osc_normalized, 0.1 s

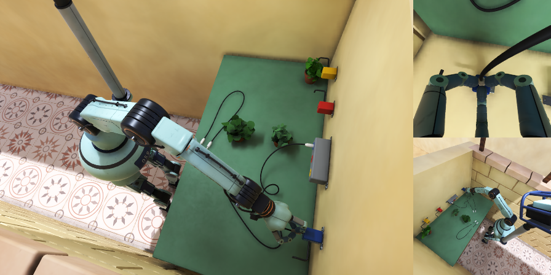R 780 -184 150, 71 -16 -69, 37 91 17, 10, tips 0 -15 132, 12 6 133, -8 4 129. Base. Camera 651 -341 1043, -26 42 -87, 95 28 -15

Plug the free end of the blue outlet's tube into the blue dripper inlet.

[0.005, 0.003, 0.000, 0.000, 0.000, 0.000, 1.00, 0.000, 0.000, 0.000, 0.000, 0.000, 0.000, 0.000, 0.000, 0.000, 0.000, 0.000, 0.000]
